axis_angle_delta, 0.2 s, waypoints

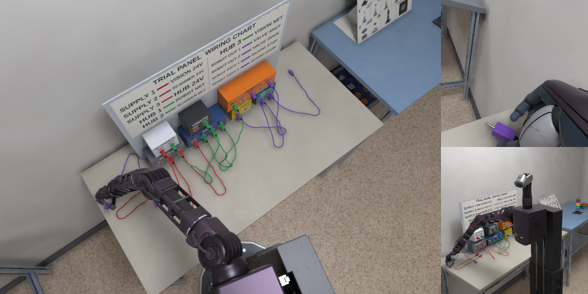R 453 -544 23, 20 27 -94, 80 -60 0, 16, tips 12 19 104, 12 60 105, 6 37 62, -9 34 55, -18 33 50. Base. Camera 83 -109 1322, -13 -36 -92, -93 36 -1

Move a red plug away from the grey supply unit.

position: -1.3 -1.6 5.0; rotation: 0.75 -0.26 0.61 0.1; gripper: 1.7; thumb: 0.0 -0.1 0.0; index: 0.0 0.0 0.0; middle: 0.0 0.0 -0.1; ring: 0.0 -0.1 0.0; little: 0.1 0.0 0.0
base: 0.0 0.0 0.0
